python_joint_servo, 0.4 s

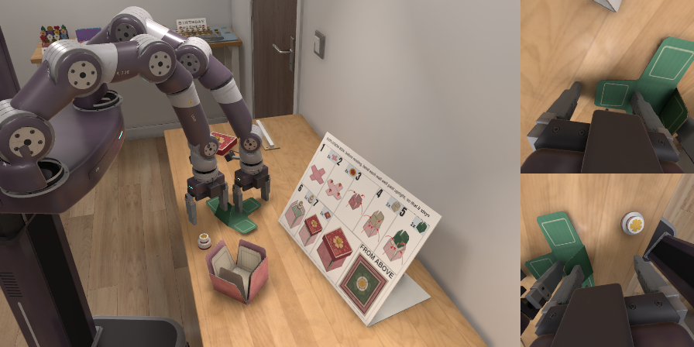R joints -41 52 31 80 1 17 89, 361 71 54, -1 0 -100, -75 -66 1, 94. L joints -1 54 50 51 1 25 -49, 480 177 13, -1 -1 -100, -75 -66 1, 93. Torso joints 823. Base. Camera 551 -922 835, -3 84 -55, 100 4 -1
right.servo_j([-0.709, 0.915, 0.537, 1.396, 0.018, 0.304, 1.546])
right.gripper.move(0.094)
left.servo_j([-0.025, 0.943, 0.868, 0.893, 0.023, 0.441, -0.849])
left.gripper.move(0.093)
torso.move(0.823)
base.move(0.000, 0.000, 0.000)

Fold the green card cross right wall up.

right.servo_j([-0.711, 1.031, 0.503, 1.283, 0.016, 0.329, 1.550])
left.servo_j([-0.018, 0.871, 0.877, 0.937, 0.013, 0.456, -0.846])
left.gripper.move(0.094)
